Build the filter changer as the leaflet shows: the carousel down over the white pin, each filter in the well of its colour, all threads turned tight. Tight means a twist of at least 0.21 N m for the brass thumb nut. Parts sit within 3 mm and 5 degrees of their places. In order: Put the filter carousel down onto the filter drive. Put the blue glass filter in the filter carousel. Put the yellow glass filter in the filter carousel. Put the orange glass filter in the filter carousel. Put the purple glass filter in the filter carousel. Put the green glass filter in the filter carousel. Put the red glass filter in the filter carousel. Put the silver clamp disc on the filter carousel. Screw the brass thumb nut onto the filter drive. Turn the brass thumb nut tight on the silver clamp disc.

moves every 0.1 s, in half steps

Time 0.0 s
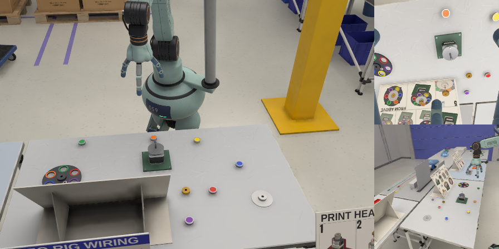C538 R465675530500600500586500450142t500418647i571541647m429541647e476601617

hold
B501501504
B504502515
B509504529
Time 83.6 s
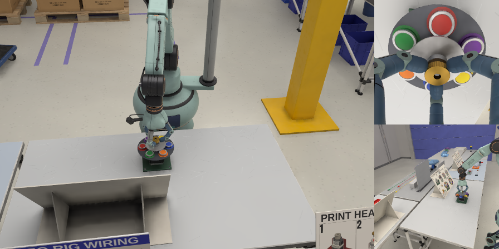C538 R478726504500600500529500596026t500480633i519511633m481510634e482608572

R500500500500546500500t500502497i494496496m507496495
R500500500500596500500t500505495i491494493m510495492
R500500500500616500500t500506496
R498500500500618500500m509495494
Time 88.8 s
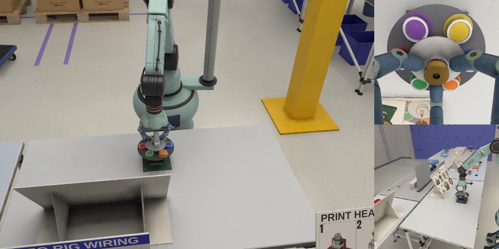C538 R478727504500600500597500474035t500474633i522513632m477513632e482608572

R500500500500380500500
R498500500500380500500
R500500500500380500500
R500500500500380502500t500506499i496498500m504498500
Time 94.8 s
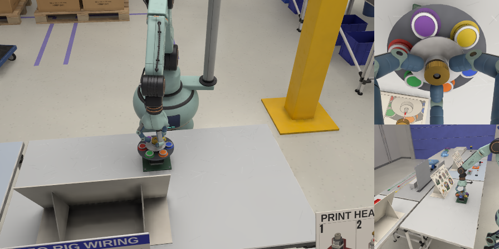C538 R478727504500600500600500496035t500475632i522512632m478513632e482609571

R500500500500386500500
R500500500500394500500m504498500
R500500500500434500500t500498500m504497500
R500500500500484500500t500499500m500499500
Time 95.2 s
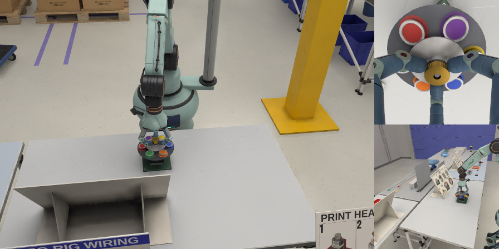C538 R478727504500600500584500554028t500478633i519512633m482510633e482609571

R500500500500542500500t500504497i494496496m506497496
R500500500500584500500t500508496i489493493m511494493
R500500500500602500500i490495494m509495494
R500500500500608500500i489495494m509494494
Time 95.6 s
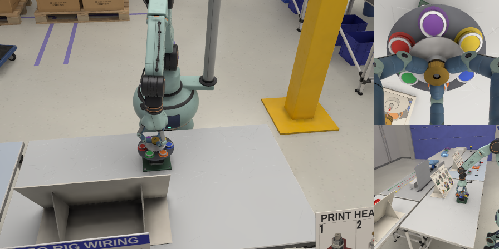C538 R478727504500600500600500495024t500480632i518509631m483510632e482609571

R500498500500606500500t500507496i488495493m510493493
R500498500500606500500t500509495i487494492m512492492
R500498500500606500500t500510494i485493490m513491490
R500498500500608500500
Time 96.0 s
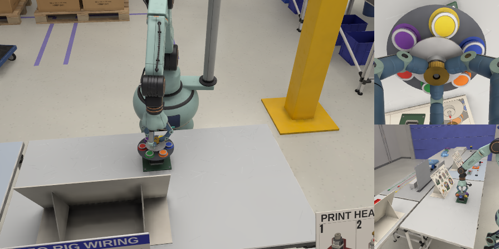C538 R478727504500600500565500424023t500480632i517509631m483510631e482609571

R500498500500608500500
R500498500500606500500i486493491
R500498500500606500500
R500498500500606500500
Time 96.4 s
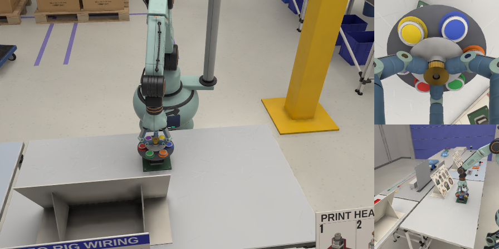C538 R478727504500600500491500400023t500480632i517509631m483510631e482609571

R500498500500606500500
R500498500500608500500
R500498500500608500500
R500498500498600502500
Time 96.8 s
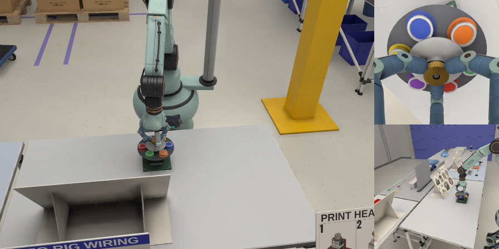C538 R478727504500600500422500437023t500480632i517509631m484510631e482609571

R500498500498562502500t500508496i488496493m511492493
R500498498500522500500t500508495i486496492m511491492
Rt500510494i485495491m512490491
Ri485496491m512489490
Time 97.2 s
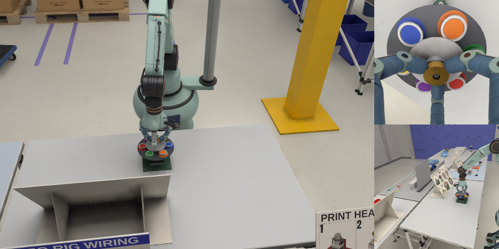C538 R478727504500600500412500452023t500480632i518508631m484511631e482609571

R500498500500504500500i484495490m513489490
R500498500500526500500t500511493i483495489m513488489
R500498498500550500500
R500498498500560500500
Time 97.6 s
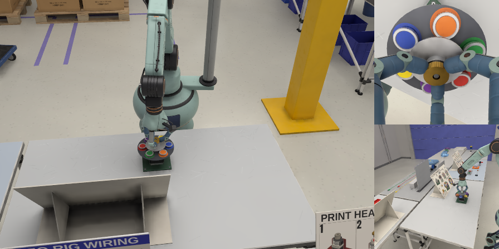C538 R478727504500600500403500474023t500480631i518508631m484511631e482609571

R500498498500558500500
R500498500500536500500
R500498500500514502500i482497489m512486489
hold
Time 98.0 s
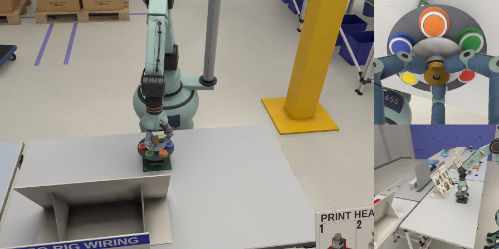C538 R478727504500600500400500496023t500480631i518507631m485512631e482609571

R500498498500502500500
hold
Ri481499489m511484488
hold
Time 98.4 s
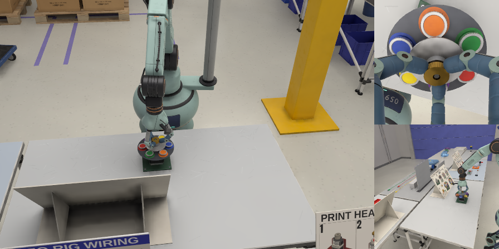C538 R478727504500600500400500495023t500480631i518508631m484512631e482609571

Rt500508495i487496492m511491492
Rt500503499i495499498m504496498
R500496500t500499500i501499500m500501500
Rt500497500i503501500m497501500
R500494500t500500499i500500499m500500499
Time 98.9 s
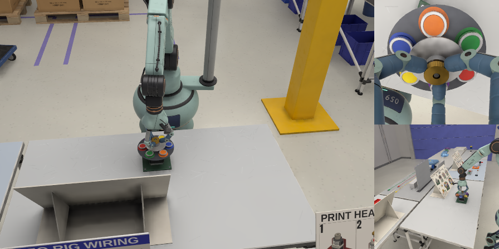C538 R478727504500600500400500496027t500478632i520508632m483514632e482609571

R498478502t500498499i501501499m499500499
R495460505t500491500i507505500m492504500
R477446522t500486507i518512514m480509514
R457440540t500483513i516511514m482508514
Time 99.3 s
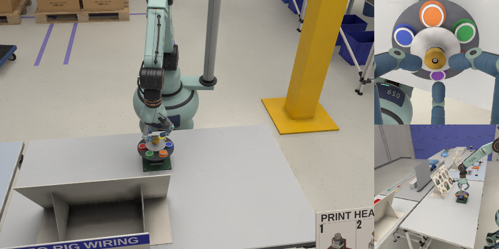C538 R476719505500600500400500496044t500470633i527513635m475517636e482606577

R444444554t500487512i510508510
R436454562
R431464565t500497503
R429470567t500499500m500499500
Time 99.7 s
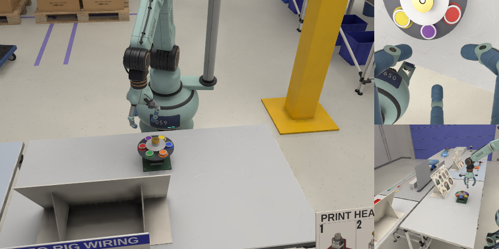C538 R462708518500600499400500496070t500457646i537521645m463522646e482601592

R429476565t500500499i500501500
R434480560
R447486548
R462490535
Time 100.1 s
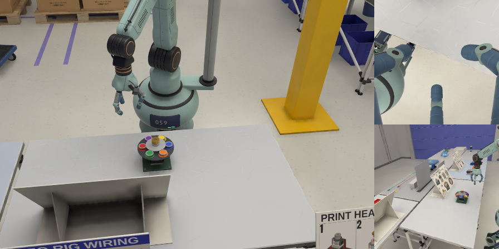C538 R449704531501600499400500496070t500457645i537522645m463522646e484600600

R480496518
hold
hold
hold
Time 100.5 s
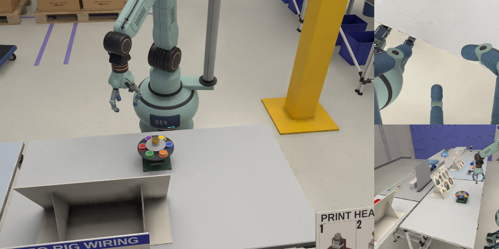C538 R446703533500600500400500496070t500457645i537522645m463522646e484599601

hold
hold
hold
hold
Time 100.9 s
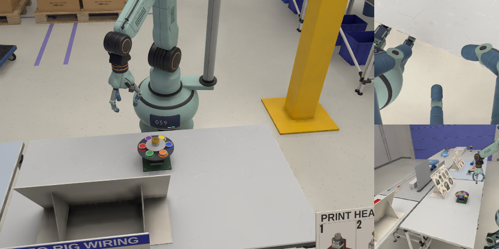C538 R446703533500600500400500496070t500457645i537522645m463522646e484600601

hold
hold
hold
hold
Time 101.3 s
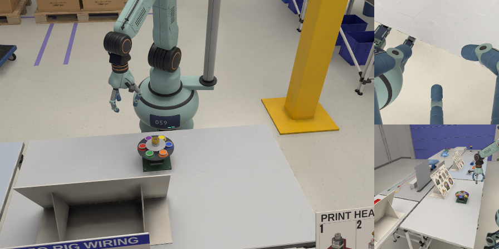C538 R446703533500600500400500496070t500457645i537522645m463522646e484600601

done
